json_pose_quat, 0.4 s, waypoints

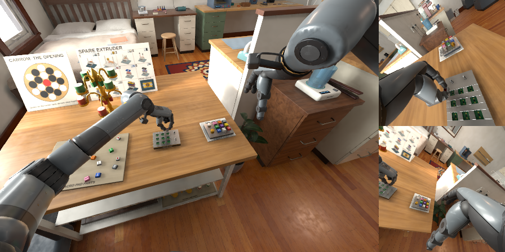R 493 -154 1141, 0 0 -100, 100 0 0, 96, tips 17 -13 122, 29 106 123, 6 107 125, -18 107 121. L 645 150 855, 0 -4 -100, -56 83 -3, 1, tips 16 -34 123, 24 -57 125, 6 -44 72, -13 -40 64. Camera 131 5 1404, 69 5 -72, 7 -100 0
{"right": {"position": [0.493, -0.154, 1.141], "rotation": [0.001, -0.707, -0.707, 0.000], "gripper": 0.096, "thumb": [0.017, -0.013, 0.122], "index": [0.029, 0.106, 0.123], "middle": [0.006, 0.107, 0.125], "ring": [-0.018, 0.107, 0.121]}, "left": {"position": [0.645, 0.150, 0.855], "rotation": [0.006, 0.292, -0.956, 0.019], "gripper": 0.001, "thumb": [0.016, -0.034, 0.123], "index": [0.024, -0.057, 0.125], "middle": [0.006, -0.044, 0.072], "ring": [-0.013, -0.040, 0.064]}}

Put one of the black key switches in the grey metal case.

{"right": {"position": [0.493, -0.154, 1.142]}, "left": {"position": [0.645, 0.151, 0.851], "rotation": [0.005, 0.291, -0.956, 0.021], "gripper": 0.000, "thumb": [0.017, -0.036, 0.123], "index": [0.024, -0.055, 0.124]}}
